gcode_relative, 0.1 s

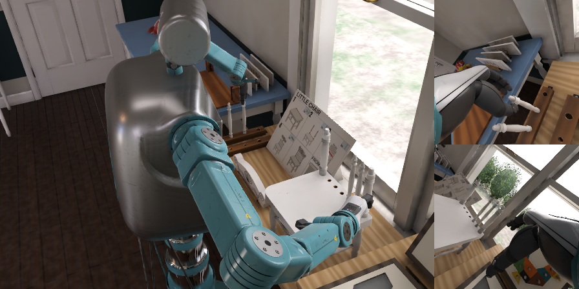R 416 -300 362, 34 25 -91, 73 54 42, 96, tips 15 -12 123, 21 106 124, 4 106 125. L 404 639 214, 0 0 -100, -35 -94 0, 33, tips 15 -22 125, 24 -71 126, 6 -71 125. Base. Camera -70 -994 1216, 16 79 -59, 97 -25 -7

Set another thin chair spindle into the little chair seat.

T2 G91 G1 X-0.5 Y0.3 Z-3.8
